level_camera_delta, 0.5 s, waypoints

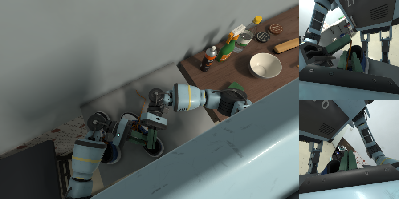R -60 588 15, -12 -6 -99, -68 -72 12, 2. L -93 618 36, 91 26 -33, -42 57 -71, 16. Base. Camera 744, -11 94 33, 99 11 0

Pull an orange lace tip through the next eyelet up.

R500500500500500500498 L500500500500500500490 B500500500
